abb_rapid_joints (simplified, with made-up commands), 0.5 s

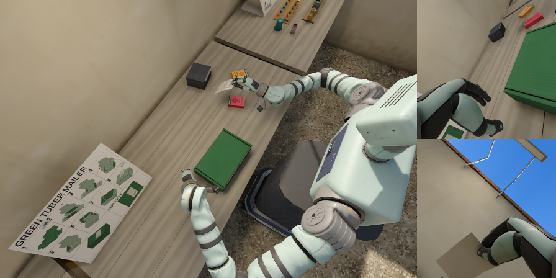R joints 32 51 -41 122 -28 -60 106, 559 -172 201, 90 13 -42, 42 6 91, 0, tips 13 36 103, 16 43 104, 4 43 105. L joints 32 68 -14 112 95 -82 30, 494 302 143, 0 0 -100, -86 50 0, 39, tips 13 -14 105, 18 -65 105, 4 -66 106. Torso joints 243. Base. Camera 320 385 937, 24 -32 -92, -85 -52 -4
T_ROB_R: MoveAbsJ [32.3,51.4,-41.4,121.6,-28.2,-59.6,105.6], v10, fine, tool0;
T_ROB_R: g_MoveTo 0.0;
T_ROB_R: Set_thumb [12.6,35.6,103.2];
T_ROB_R: Set_index [16.0,43.5,104.4];
T_ROB_R: Set_middle [3.9,42.9,104.8];
T_ROB_L: MoveAbsJ [31.9,68.0,-14.1,112.1,95.3,-82.4,30.0], v10, fine, tool0;
T_ROB_L: g_MoveTo 39.2;
T_ROB_L: Set_thumb [13.0,-13.8,104.7];
T_ROB_L: Set_index [17.6,-65.2,105.2];
T_ROB_L: Set_middle [3.5,-66.0,105.6];
Set_torso [243.2];
Set_base [0.0,0.0,0.0];

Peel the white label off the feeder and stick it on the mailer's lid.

T_ROB_R: MoveAbsJ [32.3,51.2,-41.5,122.6,-28.0,-60.5,105.0], v80, fine, tool0;
T_ROB_R: Set_thumb [14.7,52.0,95.6];
T_ROB_R: Set_index [16.1,31.0,98.4];
T_ROB_R: Set_middle [4.1,36.0,101.0];
T_ROB_L: MoveAbsJ [30.5,68.7,-13.0,112.8,95.6,-81.7,29.6], v80, fine, tool0;
T_ROB_L: g_MoveTo 39.4;
T_ROB_L: Set_thumb [13.2,-13.5,104.8];
T_ROB_L: Set_index [17.5,-65.5,105.9];
Set_base [-27.2,32.0,-0.8];
